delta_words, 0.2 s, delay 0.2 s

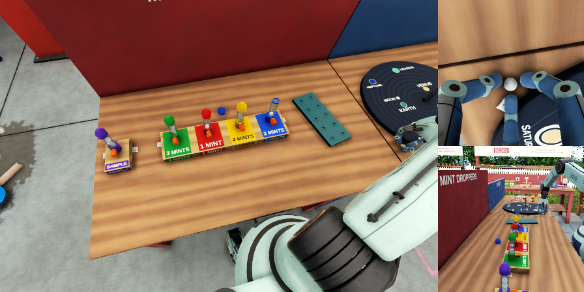R 722 663 357, 0 100 0, 45 0 89, 27, tips 0 -21 147, 19 11 147, -18 10 147. Base. Head -14 62. Camera 685, 0 88 47, 100 0 0

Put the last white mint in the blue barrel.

R down 6 close 15t500508500i493496500m507496500 B500500500 E501500
